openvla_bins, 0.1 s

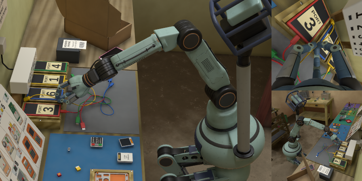R -314 32 1810, -79 46 41, -25 -85 47, 3, tips 0 -8 147, 8 5 146, -9 6 146. Base. Camera 1227, 9 -79 -61

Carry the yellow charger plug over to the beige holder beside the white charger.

123 127 128 128 127 128 3 128 128 128 128 128 128 128 128 128 128 128 128
